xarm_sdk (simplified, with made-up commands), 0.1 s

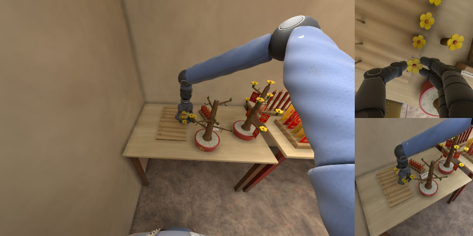R 819 -18 95, 1 0 -100, 28 -96 0, 28, tips 0 -27 176, 15 23 178, -15 24 178. Base. Head 3 41. Camera 142 1 719, 75 4 -66, 5 -100 0
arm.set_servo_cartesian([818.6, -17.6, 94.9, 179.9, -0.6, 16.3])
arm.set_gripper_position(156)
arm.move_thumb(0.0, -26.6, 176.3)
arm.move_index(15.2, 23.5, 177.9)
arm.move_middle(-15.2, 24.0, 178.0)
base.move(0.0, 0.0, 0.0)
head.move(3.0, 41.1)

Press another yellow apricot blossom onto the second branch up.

arm.set_servo_cartesian([824.7, -31.3, 148.9, 179.5, 0.1, 15.0])
arm.set_gripper_position(75)
arm.move_thumb(0.0, -17.5, 173.4)
arm.move_index(15.2, 16.3, 176.1)
arm.move_middle(-15.2, 17.7, 176.1)
